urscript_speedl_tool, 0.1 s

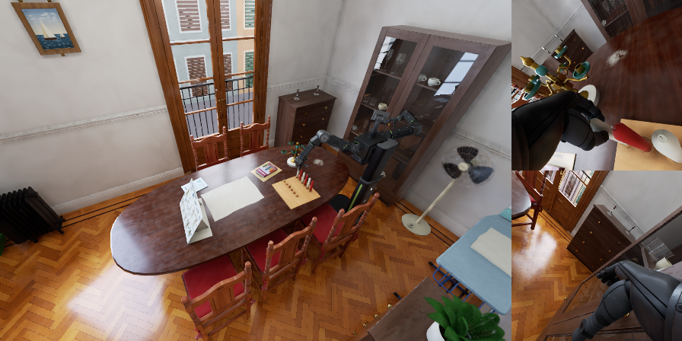R 1538 1154 2126, 0 100 0, -52 0 85, 81, tips 13 -10 103, 18 89 104, 3 90 105, -11 90 102, -24 88 86. L 469 1373 1601, 0 100 0, -31 0 -95, 14, tips 13 -26 104, 20 -52 105, 6 -53 105, -8 -33 49, -18 -33 44. Base. Camera 1497, 2 66 75, 100 -3 0

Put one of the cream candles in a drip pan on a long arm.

speedl(in_tool([0.000, 0.000, 0.000, 0.00, 0.00, 0.00]), a=5) # right
rq_move(0) # right
set_thumb([0.000, 0.000, 0.000]) # right
set_index([0.000, 0.000, 0.000]) # right
set_middle([0.000, 0.000, 0.000]) # right
set_ring([0.000, 0.000, 0.000]) # right
set_little([0.000, 0.000, 0.000]) # right
speedl(in_tool([-0.002, -0.004, -0.078, 0.00, 0.00, 0.00]), a=5) # left
rq_move(255) # left
set_thumb([0.000, 0.000, 0.000]) # left
set_index([0.000, 0.000, 0.000]) # left
set_middle([0.000, 0.000, 0.000]) # left
set_ring([0.000, 0.000, 0.000]) # left
set_little([0.000, 0.000, 0.000]) # left
set_base([0.000, 0.000, 0.00])
